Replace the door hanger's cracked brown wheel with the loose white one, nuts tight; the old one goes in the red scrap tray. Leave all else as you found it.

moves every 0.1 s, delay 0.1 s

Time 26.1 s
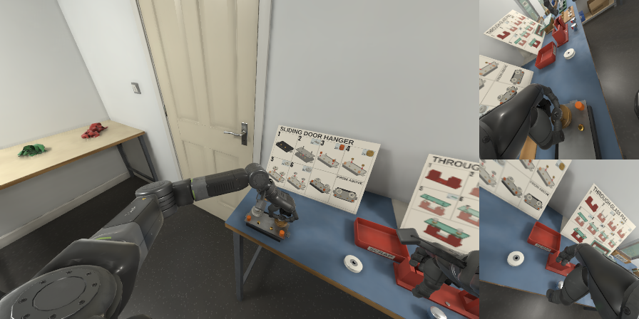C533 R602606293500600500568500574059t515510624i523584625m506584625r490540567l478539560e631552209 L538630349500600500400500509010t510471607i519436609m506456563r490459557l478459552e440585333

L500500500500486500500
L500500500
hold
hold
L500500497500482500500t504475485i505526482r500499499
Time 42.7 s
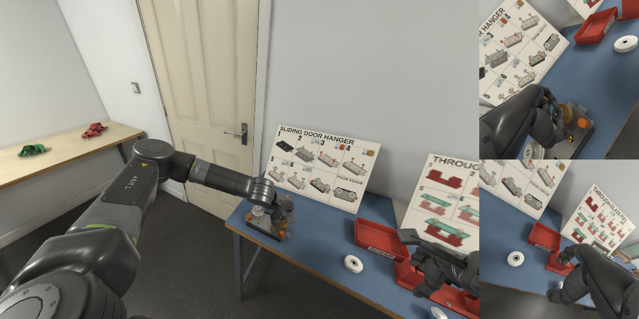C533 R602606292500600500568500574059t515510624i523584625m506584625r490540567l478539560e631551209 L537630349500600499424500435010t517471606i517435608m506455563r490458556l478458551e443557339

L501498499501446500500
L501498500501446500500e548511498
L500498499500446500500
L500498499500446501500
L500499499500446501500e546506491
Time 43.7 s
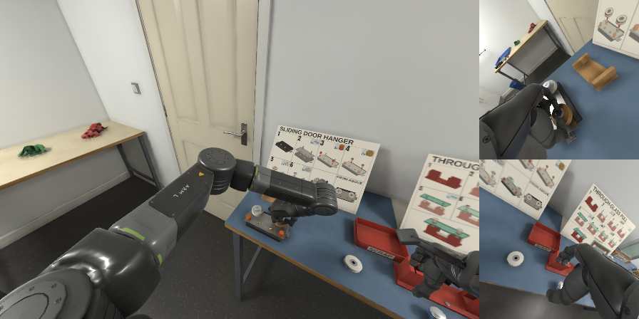C533 R602606293500600500568500574059t515510624i523584625m506584625r490540567l478539560e631551209 L537630348500600501586500449010t517471606i517435608m506455563r490458556l478458551e484560334

hold
hold
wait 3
L499498499
hold
hold
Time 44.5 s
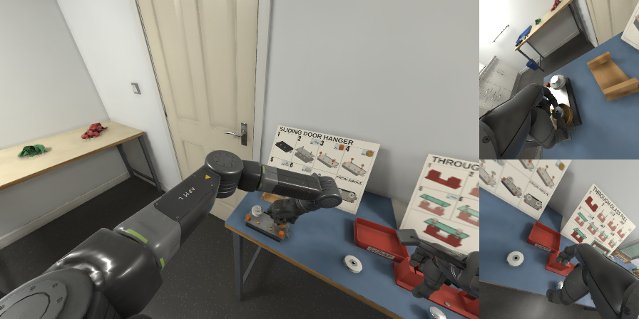C533 R601606292500600500568500574059t515510624i523584625m506584625r490540567l478539560e631552209 L537630348500600500595500469011t517471606i517435608m506455563r490458556l478458551e487562333

L499498499500501500500t501496499i501505498
L499498500500503500500t500499500i500501500
L499498500500507500500t500501500i500499500
L498499500500514500500t500502500i500499500
L498499500500531500500t500503500i500498499e488487506
L498499500500547500500t499503500
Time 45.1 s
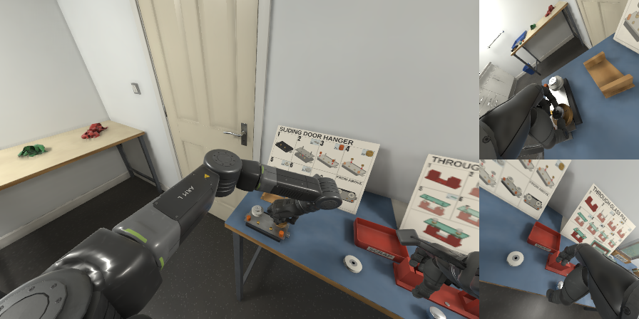C533 R601606292500600500568500574059t515510624i523584625m506584625r490540567l478539560e631552209 L537630348500600500591500459013t518472607i517433609m506455563r490458556l478458551e486561334

L498498500500556500500
L498499500500557500500e465482511
L499499500500558500500i500499500m500501504r500501502l500501502
L499499500500557500500t500499500e457484508
L499499500500557500500m500500506r500501506l501502503
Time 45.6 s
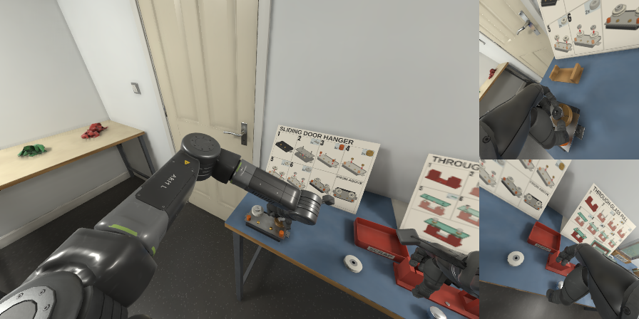C533 R601606292500600500568500574059t515510624i523584625m506584625r490540567l478539560e631551209 L537630348500600500520500402016t517475607i517432608m506455563r490458557l478459552e470551339

L499499500500557500500m500500506l501502503e453489503
L499498500500558500500m500500506r500501504l501502503e456487500
L499499500500556500500m500501505r500501503l501501503
L499499501499543499500i500501500m500500503r500500502l500500502
L499499501499531499500r500500502e493486498
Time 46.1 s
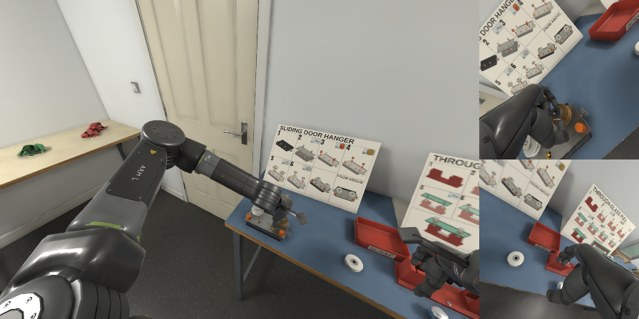C533 R601605292500600500568500574059t515510624i523584625m506584625r490540567l478539560e631551209 L537629348499600501427500432015t517474607i517431608m506456572r490460563l479462556e449544339

L500499500499523500500l500500501
L500499500500522500500r500500501l501500502
L499502499500522500500e511485497
L499498501500520500500r500500501l500499501e506492498
L500498501500518500500t500501500
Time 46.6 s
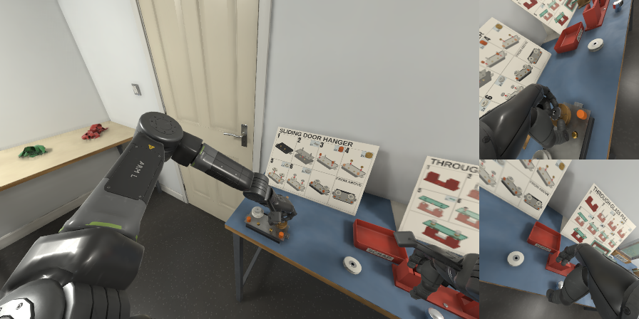C533 R602607293500600500568500574059t515510624i523584625m506584625r490540567l478539560e631552209 L537631349499600500404499474015t517474607i517432608m506456574r490460565l479462559e450537339

L500498500500518500500
Re500501500 L499500499500518500500e482536504
L498499499500518500500
L498499500500518500500e488532501
L500499499500523500500e497536501
